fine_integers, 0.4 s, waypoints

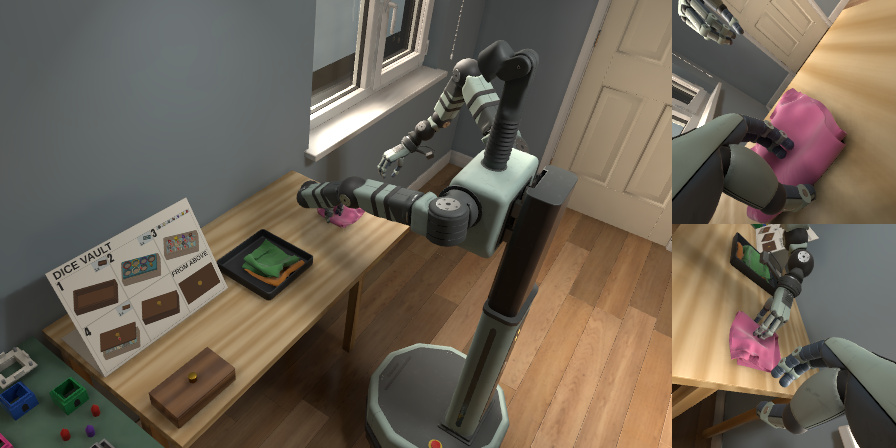R 469 -244 127, 8 14 -99, 58 80 16, 27, tips 13 20 104, 20 59 105, 5 59 105, -8 34 55. L 556 -33 16, 0 -14 -99, 9 99 -14, 41, tips 13 -13 104, 20 -66 105, 5 -66 105, -9 -33 55. Base. Camera -263 1276 1194, 41 -67 -62, -82 -57 8
46931,-24376,12666,9580,29475,2533,2684,1265,1950,10435,1996,5896,10546,544,5893,10487,-828,3388,5534,55556,-3346,1583,1400,31252,-2161,4050,1266,-1267,10433,1986,-6587,10542,534,-6568,10546,-859,-3346,5538,0,0,0

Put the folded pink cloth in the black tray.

46985,-24389,12641,9584,29480,2535,2707,1262,1953,10429,1993,5903,10544,546,5900,10484,-831,3366,5479,55484,-3610,1248,1399,31295,-1855,2277,1287,-2369,10433,1985,-5512,10544,533,-5989,10546,-860,-3338,5537,4,-1,-1
